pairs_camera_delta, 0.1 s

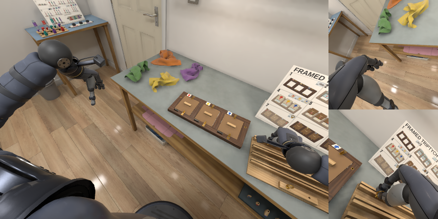R 465 137 586, 18 44 88, 52 -80 30, 0, tips 14 41 124, 23 48 125, 6 53 125, -10 41 57, -22 41 51. L -280 -65 568, 1 77 64, 6 64 -76, 96, tips 15 12 123, 21 -106 124, 4 -106 125, -13 -107 122, -28 -104 102. Base. Camera 612, 0 -66 -75

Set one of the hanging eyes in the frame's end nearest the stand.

R: position x=-22 y=-43 z=+38 rotation rx=-0.5 ry=+0.6 rz=+1.5 thumb thumb_x=+3 thumb_y=+14 thumb_z=-5 index index_x=-1 index_y=-4 index_z=-2 middle middle_x=-1 middle_y=-6 middle_z=-3 ring ring_x=+0 ring_y=+0 ring_z=+0 little little_x=+0 little_y=+1 little_z=-1 | L: position x=+0 y=+0 z=+0 | base forward=+0 left=+0 turn_left=+0.0
